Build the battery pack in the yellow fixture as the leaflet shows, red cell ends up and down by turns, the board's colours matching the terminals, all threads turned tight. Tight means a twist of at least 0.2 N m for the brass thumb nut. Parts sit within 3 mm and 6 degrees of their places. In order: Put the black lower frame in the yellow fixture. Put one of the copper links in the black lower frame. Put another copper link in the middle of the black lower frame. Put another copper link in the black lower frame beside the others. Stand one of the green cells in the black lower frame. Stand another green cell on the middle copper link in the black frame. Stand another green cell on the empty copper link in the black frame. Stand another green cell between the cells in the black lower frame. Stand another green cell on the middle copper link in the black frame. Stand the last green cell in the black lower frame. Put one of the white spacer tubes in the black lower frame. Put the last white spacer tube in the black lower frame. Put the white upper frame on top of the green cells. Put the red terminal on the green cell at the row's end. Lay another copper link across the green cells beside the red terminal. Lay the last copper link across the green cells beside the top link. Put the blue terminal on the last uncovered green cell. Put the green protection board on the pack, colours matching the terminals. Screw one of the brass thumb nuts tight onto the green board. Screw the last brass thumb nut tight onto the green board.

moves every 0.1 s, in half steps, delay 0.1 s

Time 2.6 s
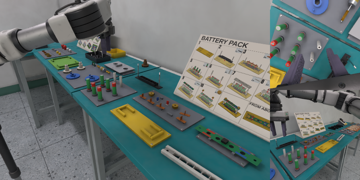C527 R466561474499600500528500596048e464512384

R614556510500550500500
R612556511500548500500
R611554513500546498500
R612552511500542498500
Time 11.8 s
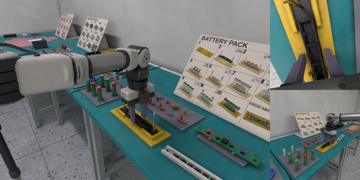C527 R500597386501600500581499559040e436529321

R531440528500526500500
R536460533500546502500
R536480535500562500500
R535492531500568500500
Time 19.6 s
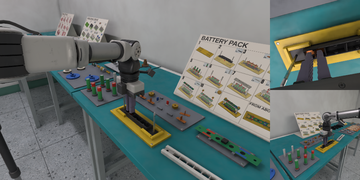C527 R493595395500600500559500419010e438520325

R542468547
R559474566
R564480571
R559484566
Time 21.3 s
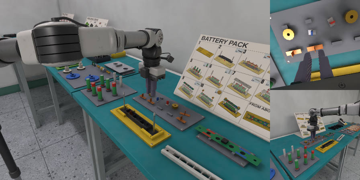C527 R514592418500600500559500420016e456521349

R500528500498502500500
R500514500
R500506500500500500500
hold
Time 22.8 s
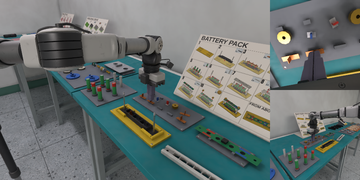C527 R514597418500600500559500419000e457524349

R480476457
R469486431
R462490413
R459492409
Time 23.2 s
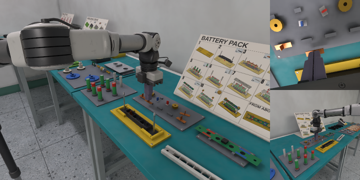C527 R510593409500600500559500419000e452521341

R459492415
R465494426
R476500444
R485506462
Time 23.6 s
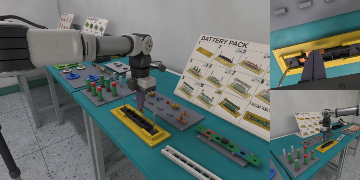C527 R501591391501600500559500419000e439518326

R491508482
R497508495
hold
hold
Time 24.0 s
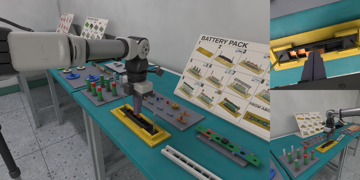C527 R499592386500600500559500419000e436518323

hold
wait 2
R500502500500500502500
R500504500
R502508500
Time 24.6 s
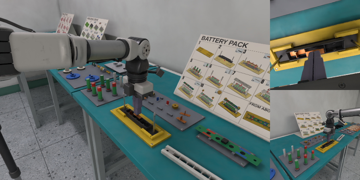C527 R499593386499600500559500419000e436519323

R502510498
R500510500
R500510500
R500510500
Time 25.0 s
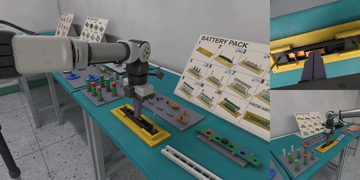C527 R499595386499600500559500419000e437520323

R500512500
R500512500
R500512500
R500508500
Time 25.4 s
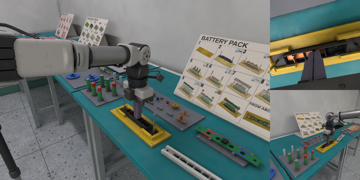C527 R499597386499600500559500419000e437521323

R500500500
hold
hold
hold
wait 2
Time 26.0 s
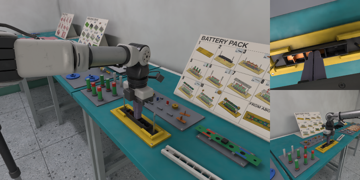C527 R499597386499600500559500419000e437521323

R500500500500500500510
hold
hold
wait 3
R502482500
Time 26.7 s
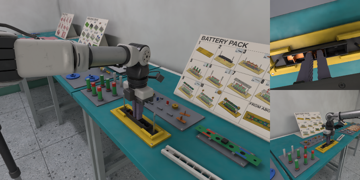C527 R499597386499600500559500419010e437521323

R512466502498500500506
R541466510498494500500
R572476518500486500500
R596484520502480500500
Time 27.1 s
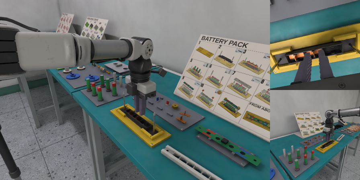C527 R503592387500600499560500420016e439519326

R608488523502476500500
R611490525500472500500
R609492525500472498500
R598492521500476498500
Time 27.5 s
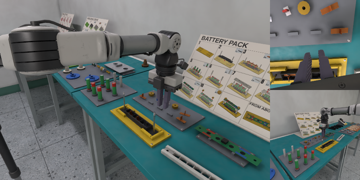C527 R525589392499600500573501432016e452522341

R582494516498482498500
R562500514498488498500
R543506510500494498500
R524508505
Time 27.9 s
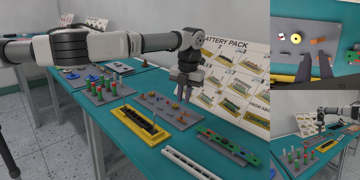C527 R543588396499600500582501443016e461526359

R508508500
hold
R500502500
hold
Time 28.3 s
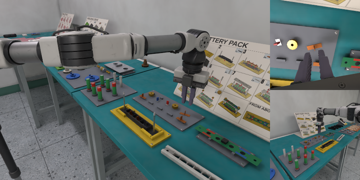C527 R546589396499600500583501444016e463527362

hold
R496516499
R494532499
R496542497
R498540498
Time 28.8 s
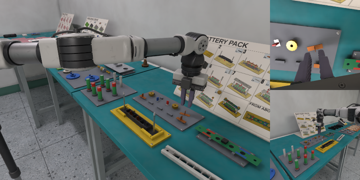C527 R546593396500600500583500444016e462529361

R500528500
R500514500
hold
hold
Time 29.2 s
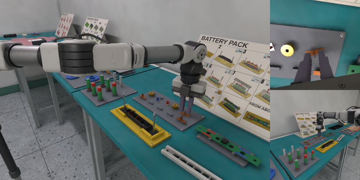C527 R545599396500600500583500444016e463532361

R500500500500500498484
hold
R500500500
hold
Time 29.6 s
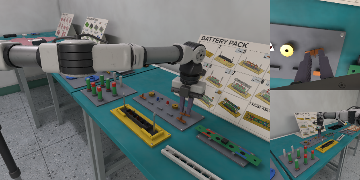C527 R545599396500600500583500444016e462532360

hold
hold
hold
hold
R500482500
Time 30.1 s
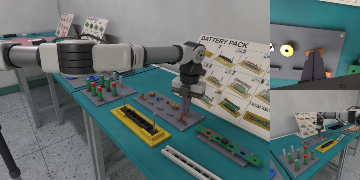C527 R545599396500600500583500444000e462532360

R496464499
R476454489500502500500
R452458476500508502500
R426474461500518502500
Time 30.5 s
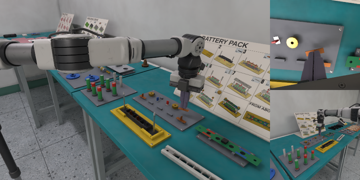C527 R542592394500600500582500443000e461528357

R407492456500524500500
R397502452500528500500
R399504452500530502500
R411504456500526502500
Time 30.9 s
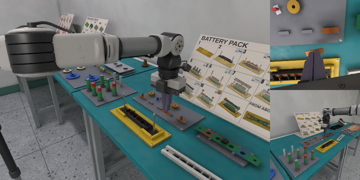C527 R522590385501600500570499429000e449522337

R423504465500520502500
R442508473500514502500
R461510480500508502500
R480510490
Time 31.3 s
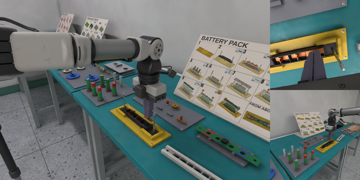C527 R507591378500600499560499420000e437519324

R493508497
R500506500
hold
hold
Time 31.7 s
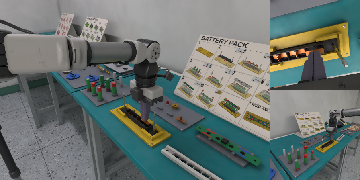C527 R506593377500600499559500420000e436519322

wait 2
R500502500
R500504500502500500500
R500508500
R500510500
R500512500
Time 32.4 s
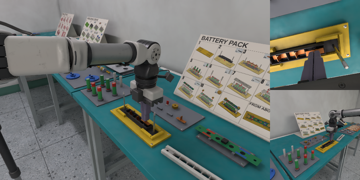C527 R506594377499600500559500420000e436520322

R500512500
R500512500
R500510500
R500510500
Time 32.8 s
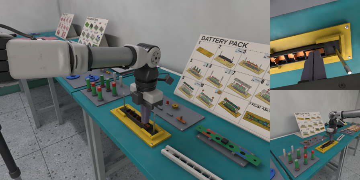C527 R506596377499600500559500420000e436521322

R500512500
R500510500
R500500500
hold
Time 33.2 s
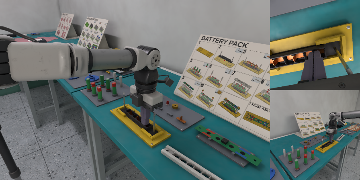C527 R506597377500600500559500420000e436522322

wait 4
R500500500500500500510
hold
hold
hold
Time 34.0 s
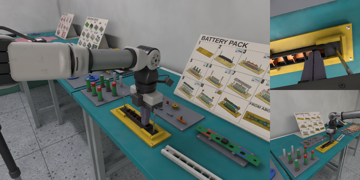C527 R506597377499600500559500420000e436522322

hold
hold
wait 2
R500482500
R500460500
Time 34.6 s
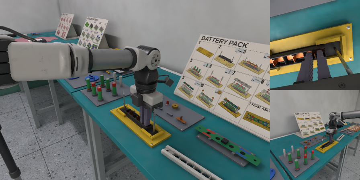C527 R506597377499600500559500420010e436522322

R497432504
R490418510500496500528
R463436536500478500500
R437464563500458500500
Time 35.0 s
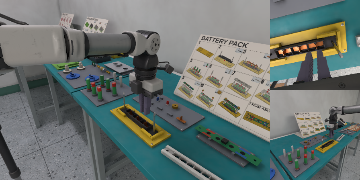C527 R505584378500600500560500420010e434515322

R431482572500444500500
R436488567500438500500
R441492562500438502500
R444494558500438502500
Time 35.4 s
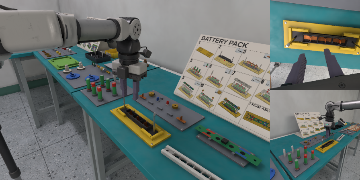C527 R491578392500600500586500449038e433511323

R446494557500436500500
R447492555500436500500
R447492555500438500500
R444494556500438502500
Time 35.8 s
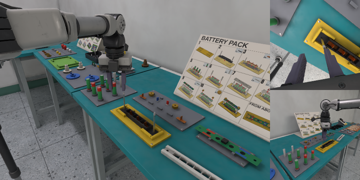C527 R479577405500600499600500494038e436512325

R442492560500438502500
R439492564502440500500
R439492562502448500500
R444496556500458500500
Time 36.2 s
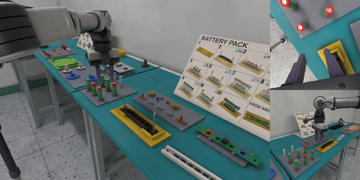C527 R466575418500600500592500540038e442512331

R461510541500474500500
R479524524500490500500
R490522508500498502500
R497514504
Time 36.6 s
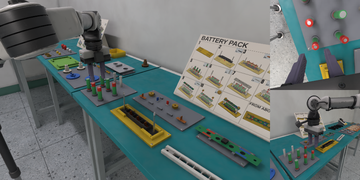C527 R458577427501600500581500559038e447513338

hold
hold
hold
R504512499
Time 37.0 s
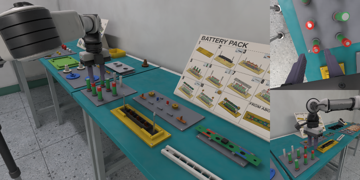C527 R457579428500600500581500559038e448513338

R507526497
R507536497
R502540498
R500540500
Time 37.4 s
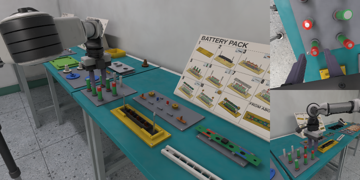C527 R458585427500600499581501559038e449516338

R500534500
R500522500
R500512500
hold
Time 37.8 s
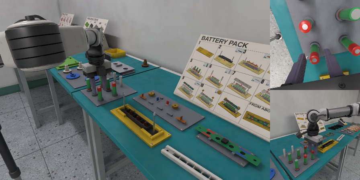C527 R458591427500600499581500559038e450519338

hold
R500500500502500500475
hold
hold
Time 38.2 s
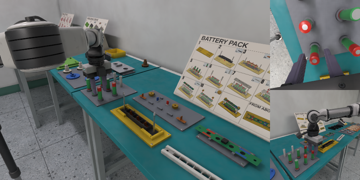C527 R458591427500600500581500559038e450520338

hold
hold
hold
hold
R500500500500500500495
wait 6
R500478500
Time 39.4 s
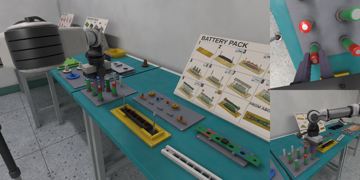C527 R458591427500600500581500559018e450520338

R503456496
R523438478
R547430456498500500500
R569432438
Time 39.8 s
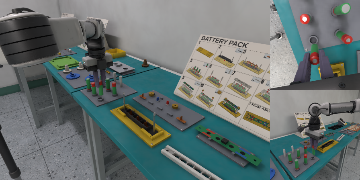C527 R462581424500600500581500559018e447516336

R581438428
R586444423
R586450423498498500500
R579470428
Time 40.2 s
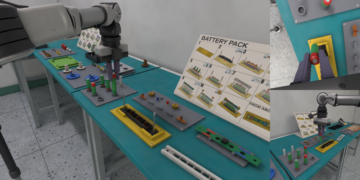C527 R479568408500600500581500559018e439513328

R569500438
R542546461
R515580487
R502578500
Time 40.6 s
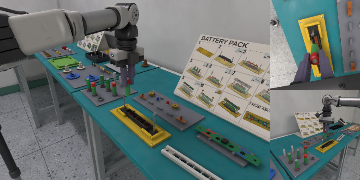C527 R491572397499600499580501559018e437515325

R500560502
R498536502
R498516502
R500504500
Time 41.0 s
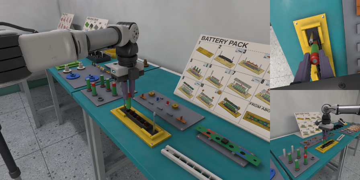C527 R491583397500600499580501560018e438521324

hold
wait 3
R500502500
R500504500
R500508502
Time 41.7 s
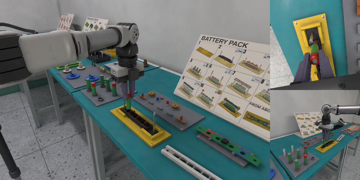C527 R491584397500600499580501560018e438522324

R500510502
R500510500
R500510500
R500510500
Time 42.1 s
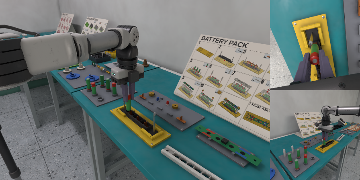C527 R491586397500600499580501560018e439523324

R502510500
R500510500
R500510500
R500510500
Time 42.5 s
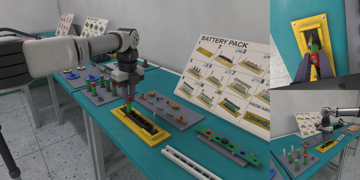C527 R491588397500600499580501560018e439524324

R500510500
R500506500
R500504500
hold
